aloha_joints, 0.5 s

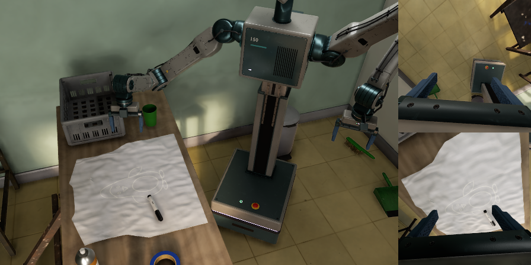R joints 28 46 97 51 -111 -13, 577 -503 233, 20 7 -98, -35 94 -1, 110. L joints -19 144 122 130 -47 26, 451 378 361, 0 0 -100, 0 -100 0, 110. Torso joints 801. Camera 1558 217 1298, -68 -27 -68, -37 93 0
[-0.329, 2.508, 2.137, 2.267, -0.818, 0.451, 1.00, 0.485, 0.796, 1.692, 0.895, -1.929, -0.234, 1.00, 0.801]

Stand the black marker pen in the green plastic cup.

[-0.327, 2.507, 2.139, 2.265, -0.819, 0.452, 1.00, 0.547, 0.494, 1.585, 0.575, -1.950, -0.489, 1.00, 0.801]
